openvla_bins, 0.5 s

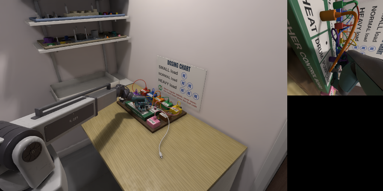R 15 107 1095, 48 86 -20, 80 -33 49, 0, tips 14 36 104, 19 57 102, 7 32 70, -8 28 65, -17 31 56. Base. Camera 693, -3 -87 -49

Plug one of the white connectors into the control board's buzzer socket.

128 125 126 128 128 128 0 128 126 131 127 129 132 128 128 129 128 128 128 128 128 128 128 128 128
